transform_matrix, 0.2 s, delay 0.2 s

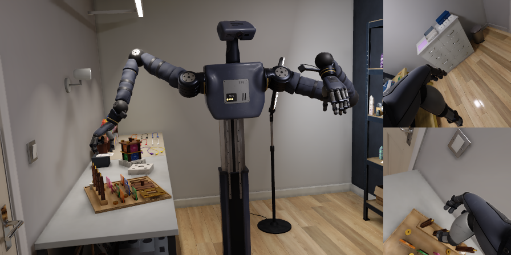R 164 -652 272, 1 0 -100, 43 -90 0, 51, tips 15 14 124, 24 80 125, 6 80 125, -10 40 66, -22 39 60. L 457 319 436, 0 0 -100, -100 0 0, 96, tips 15 12 123, 21 -106 124, 4 -106 125, -13 -107 122, -28 -104 102. Base. Camera 1850 -273 625, -99 3 -16, 4 100 -6
right matrix: 0.902 0.431 0.005 0.164 0.431 -0.902 0.000 -0.652 0.005 0.003 -1.000 0.272; gripper: 0.051; thumb: 0.015 0.014 0.124; index: 0.024 0.080 0.125; middle: 0.006 0.080 0.125; ring: -0.010 0.040 0.066; little: -0.022 0.039 0.060
left matrix: 0.001 -1.000 -0.002 0.457 -1.000 -0.001 -0.001 0.319 0.001 0.002 -1.000 0.436; gripper: 0.096; thumb: 0.015 0.012 0.123; index: 0.021 -0.106 0.124; middle: 0.004 -0.106 0.125; ring: -0.013 -0.107 0.122; little: -0.028 -0.104 0.102
base: 0.000 0.000 0.000

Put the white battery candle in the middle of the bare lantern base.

right matrix: 0.921 0.390 -0.003 0.096 0.390 -0.921 0.000 -0.687 -0.002 -0.001 -1.000 0.264; little: -0.021 0.039 0.059
left matrix: 0.001 -1.000 -0.001 0.457 -1.000 -0.001 -0.001 0.319 0.001 0.001 -1.000 0.436
